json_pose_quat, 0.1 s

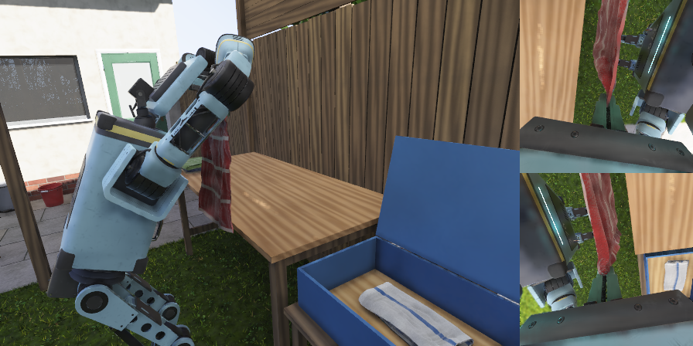R 352 -136 700, -25 0 -97, 97 -1 -25, 4. L 351 125 699, -25 0 -97, -97 2 25, 3. Base. Camera -44 -1091 776, 45 85 -28, 87 -49 -6
{"right": {"position": [0.352, -0.136, 0.700], "rotation": [0.087, -0.705, -0.699, 0.088], "gripper": 0.004}, "left": {"position": [0.351, 0.125, 0.699], "rotation": [0.090, 0.694, -0.709, -0.089], "gripper": 0.003}, "base": [0.000, 0.000, 0.000]}

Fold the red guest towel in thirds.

{"right": {"position": [0.351, -0.137, 0.679], "rotation": [0.089, -0.704, -0.699, 0.091]}, "left": {"position": [0.350, 0.125, 0.678], "rotation": [0.094, 0.694, -0.708, -0.093]}}
